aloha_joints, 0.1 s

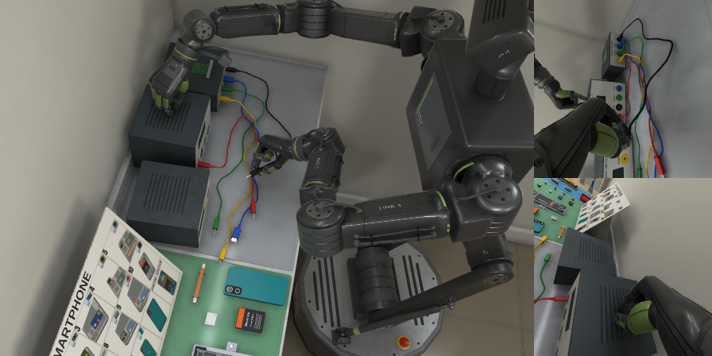R joints 69 31 -56 55 84 -62 -34, 655 -206 165, 4 4 -100, 68 73 6, 0, tips 15 37 124, 16 56 126, 7 44 74, -10 40 66, -21 39 60. L joints 80 6 -113 107 19 -73 52, 435 -76 90, 52 28 -81, -50 87 -2, 0, tips 15 -37 124, 16 -59 125, 7 -45 63, -10 -42 56, -22 -41 51. Torso joints 460. Base. Camera 562 750 1345, -10 -53 -84, -100 5 8
[1.403, 0.109, -1.972, 1.875, 0.338, -1.271, 0.902, 0.00, 0.015, -0.037, 0.124, 0.016, -0.059, 0.125, 0.007, -0.045, 0.063, -0.010, -0.042, 0.056, -0.022, -0.041, 0.051, 1.199, 0.544, -0.982, 0.967, 1.462, -1.088, -0.599, 0.00, 0.015, 0.037, 0.124, 0.016, 0.056, 0.126, 0.007, 0.044, 0.074, -0.010, 0.040, 0.066, -0.021, 0.039, 0.060, 0.460, 0.000, 0.000, 0.000]

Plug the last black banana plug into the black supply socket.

[1.444, 0.125, -1.995, 1.808, 0.345, -1.039, 0.801, 0.00, 0.017, -0.053, 0.118, 0.018, -0.044, 0.120, 0.007, -0.045, 0.063, -0.010, -0.043, 0.056, -0.021, -0.041, 0.051, 1.171, 0.532, -0.985, 0.943, 1.465, -1.063, -0.626, 0.00, 0.015, 0.040, 0.124, 0.016, 0.056, 0.126, 0.007, 0.044, 0.074, -0.010, 0.040, 0.066, -0.021, 0.039, 0.059, 0.460, 0.000, 0.000, 0.000]
